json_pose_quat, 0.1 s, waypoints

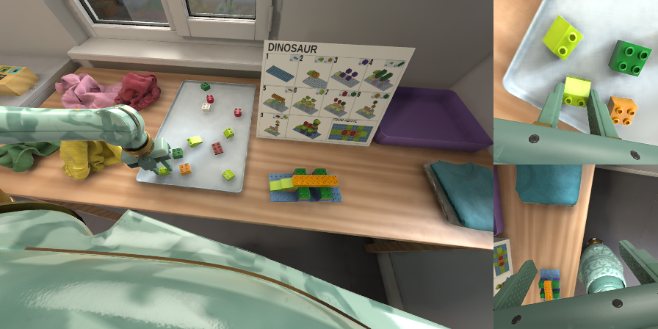R 417 -488 356, 0 0 -100, -85 -53 0, 110. L 328 360 25, 0 -1 -100, 57 -82 1, 31. Base. Camera 175 20 507, 46 15 -87, 31 -95 0
{"right": {"position": [0.417, -0.488, 0.356], "rotation": [0.001, 0.876, -0.483, 0.001], "gripper": 0.110}, "left": {"position": [0.328, 0.360, 0.025], "rotation": [0.006, 0.955, 0.296, -0.001], "gripper": 0.031}, "base": [0.000, 0.000, 0.000]}

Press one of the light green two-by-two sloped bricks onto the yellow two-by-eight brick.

{"left": {"position": [0.327, 0.360, 0.034], "gripper": 0.021}}
